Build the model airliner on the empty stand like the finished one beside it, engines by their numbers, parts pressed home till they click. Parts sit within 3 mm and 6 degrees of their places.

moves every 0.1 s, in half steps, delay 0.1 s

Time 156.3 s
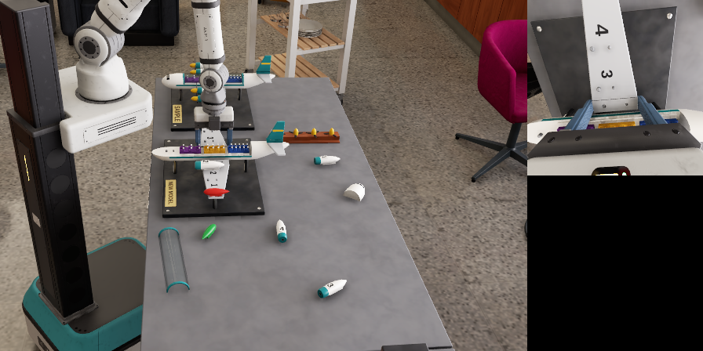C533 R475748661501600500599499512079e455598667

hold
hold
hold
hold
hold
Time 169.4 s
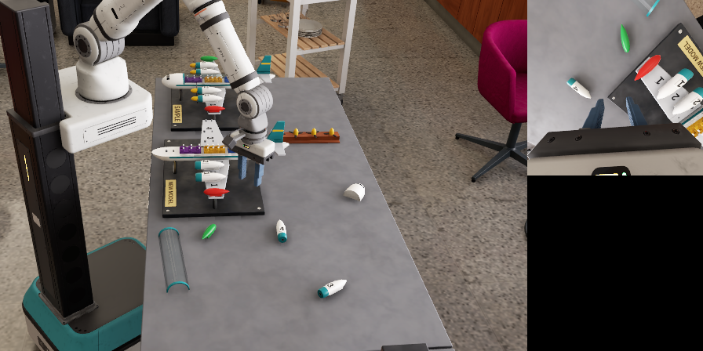C533 R505734600500600500414500552040e453609638

R586554445499420498500
R569574455499440498500
R548584471499460498500
R524576485499480498500
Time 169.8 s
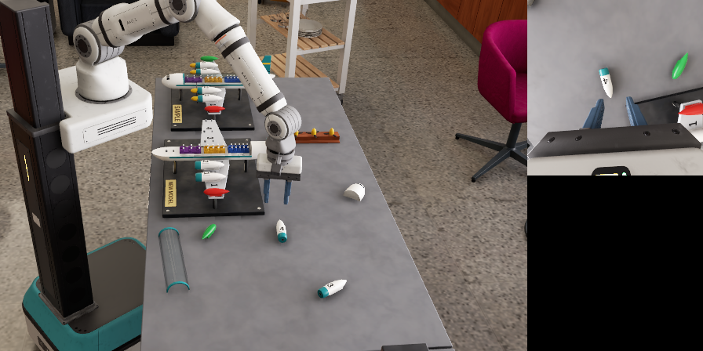C533 R522744589500600500400500501040e463627631

R510558493499492498500
R503532498
hold
hold
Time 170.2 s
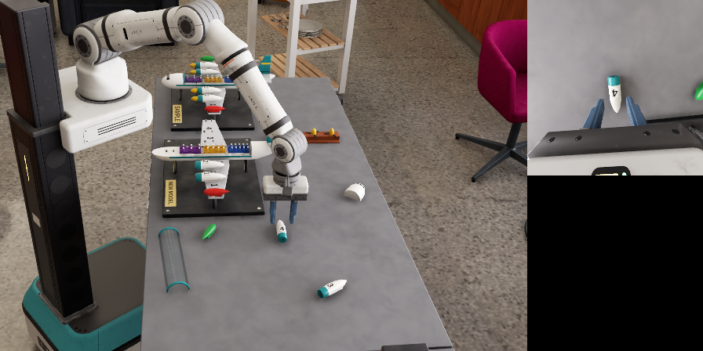C533 R526756587500600500400500491040e468638628

hold
hold
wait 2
R500516500
R500534500
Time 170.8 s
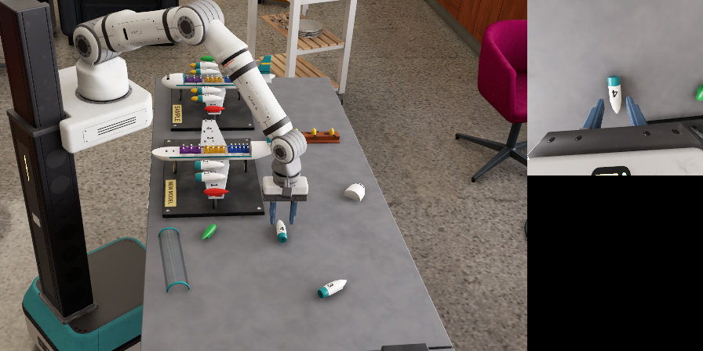C533 R526756587500600500400500491040e468638628

R500540500
R499532498500500500460
R497518500
R498508501
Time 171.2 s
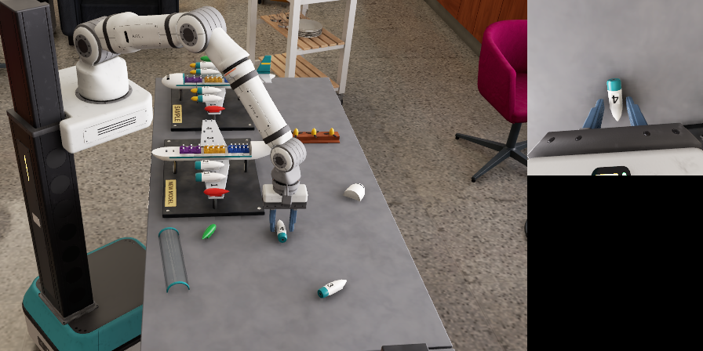C533 R526763587500600500400500492039e469642627

hold
hold
hold
hold
hold
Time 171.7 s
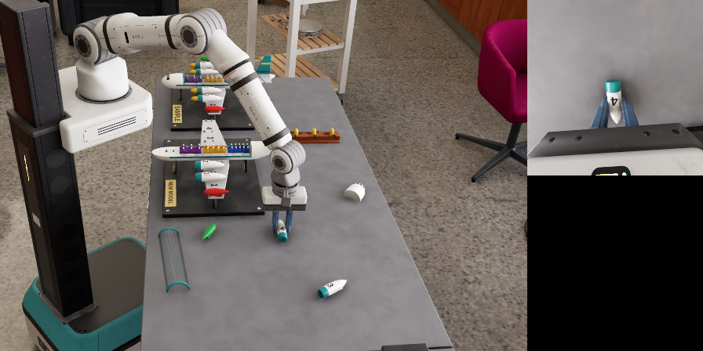C533 R526764587500600500400500492022e469643627

R498478501
R498452504500502500500
R492420516500506500500
R483404532500514500500
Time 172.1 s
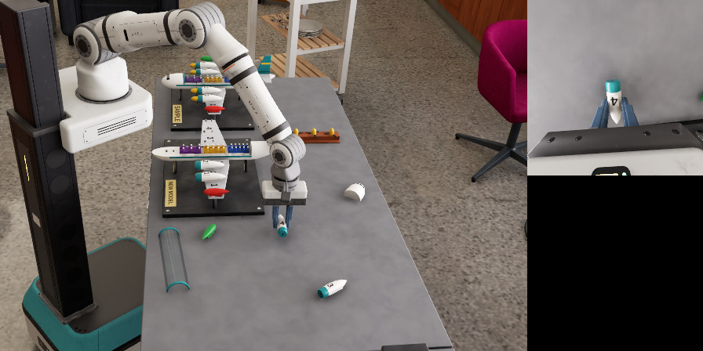C533 R525758587501600499400501493022e468639628

R468398558500526500500
R452408581501536502500
R441426599501548502500
R436446610501556502500
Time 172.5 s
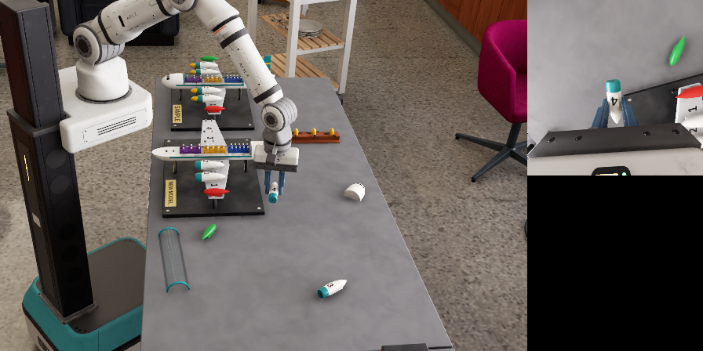C533 R518739600501600499401501512022e461619636

R432464618500564500500
R429476620500566500500
R429486620503568500500
R430494622503568500500
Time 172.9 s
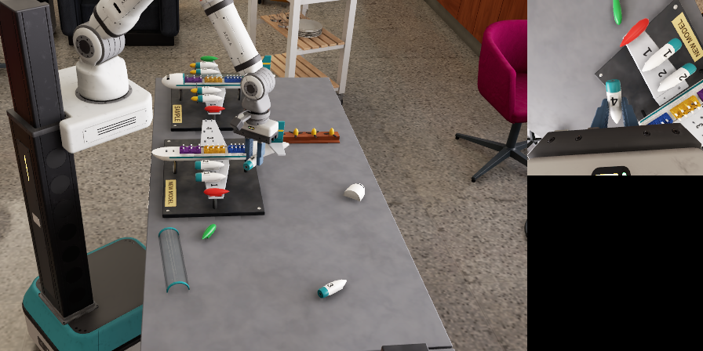C533 R504731624501600499416502554022e452602650

R430500622501568502500
R428502623501566502500
R430504622501562502500
R430506622503556500500
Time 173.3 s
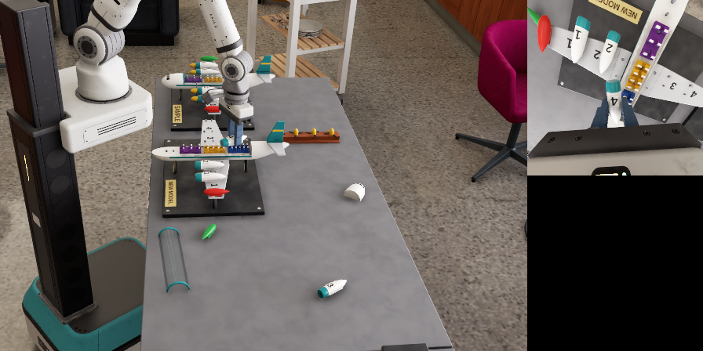C533 R490731649501600499450501586022e446593662

R430512622502548499500
R430518619500542500500
R438526609501532502500
R449534591501522502500
